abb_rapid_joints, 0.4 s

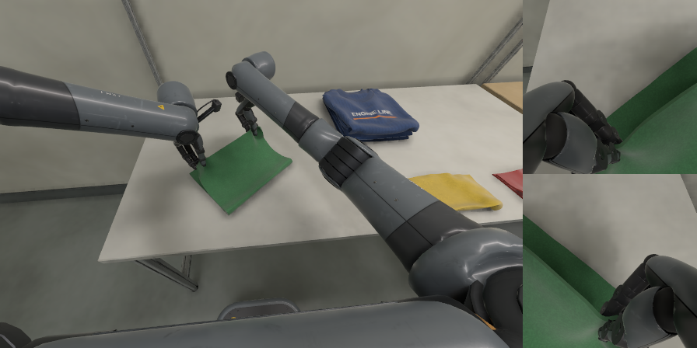R joints 67 11 -36 54 48 -88 -2, 677 -21 904, -30 -26 -92, 69 61 -40, 0, tips 14 40 124, 24 49 125, 6 52 126, -13 48 121. L joints 106 61 -114 115 88 -61 111, 548 142 905, -30 -25 -92, -71 -58 40, 0, tips 15 -44 123, 24 -51 125, 6 -52 125, -13 -47 121. Torso joints 617. Base. Head -5 52. Camera 125 -6 1365, 61 -5 -79, -9 -100 0
T_ROB_R: MoveAbsJ [66.9,11.0,-36.2,53.6,48.2,-88.5,-1.8], vmax, fine, tool0;
T_ROB_R: g_MoveTo 0.0;
T_ROB_R: Set_thumb [14.1,39.7,123.9];
T_ROB_R: Set_index [23.7,49.4,124.6];
T_ROB_R: Set_middle [5.6,52.3,126.1];
T_ROB_R: Set_ring [-12.6,47.7,121.0];
T_ROB_L: MoveAbsJ [105.8,61.4,-114.4,114.6,87.6,-61.5,110.9], vmax, fine, tool0;
T_ROB_L: g_MoveTo 0.0;
T_ROB_L: Set_thumb [14.9,-43.9,122.7];
T_ROB_L: Set_index [23.8,-50.7,125.0];
T_ROB_L: Set_middle [5.6,-52.0,125.1];
T_ROB_L: Set_ring [-12.6,-47.4,121.0];
Set_torso [617.5];
Set_base [0.0,0.0,0.0];
Set_head [-4.9,52.1];

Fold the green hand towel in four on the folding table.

T_ROB_R: MoveAbsJ [73.9,4.9,-39.1,34.9,51.0,-80.8,-6.6], vmax, fine, tool0;
T_ROB_R: Set_thumb [23.0,82.5,99.3];
T_ROB_R: Set_index [21.9,23.8,111.3];
T_ROB_R: Set_middle [5.6,36.1,117.2];
T_ROB_R: Set_ring [-12.2,48.4,120.9];
T_ROB_L: MoveAbsJ [101.9,59.6,-114.7,109.2,87.2,-58.8,107.4], vmax, fine, tool0;
T_ROB_L: g_MoveTo 0.3;
T_ROB_L: Set_thumb [22.9,-81.8,99.6];
T_ROB_L: Set_index [21.9,-24.9,111.3];
T_ROB_L: Set_middle [5.6,-38.2,117.5];
T_ROB_L: Set_ring [-12.2,-48.0,121.0];
